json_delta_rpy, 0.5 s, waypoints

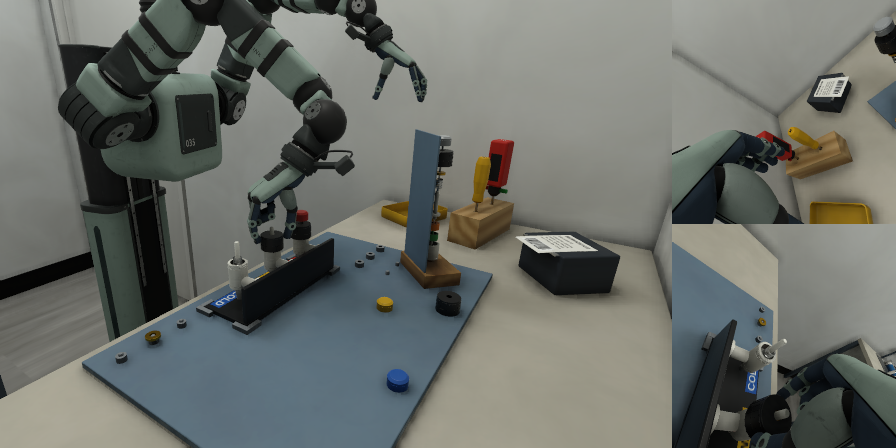R 431 -264 110, 0 1 -100, -76 -65 0, 24, tips 12 14 104, 12 63 106, 5 37 54, -8 35 49. L 571 114 318, 0 0 -100, -100 0 0, 81, tips 13 10 103, 18 -89 104, 3 -89 105, -11 -90 102. Base. Camera 691 -817 352, -25 91 -34, 96 27 2

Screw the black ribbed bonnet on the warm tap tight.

{"right": {"position": {"x": -1.1, "y": 0.5, "z": 1.0}, "rotation": {"roll": -0.4, "pitch": -0.4, "yaw": 61.5}, "grip": 0.32, "thumb": {"thumb_x": 0.1, "thumb_y": -3.0, "thumb_z": 0.0}, "index": {"index_x": 0.0, "index_y": 3.4, "index_z": 0.0}, "middle": {"middle_x": 0.0, "middle_y": 0.0, "middle_z": 5.0}, "ring": {"ring_x": 0.0, "ring_y": -1.3, "ring_z": 5.7}}, "left": {"position": {"x": -0.5, "y": 0.6, "z": 0.1}, "rotation": {"roll": -0.1, "pitch": -0.1, "yaw": 0.0}}, "base": {"forward": 0.0, "left": 0.6, "turn_left": 0.0}}
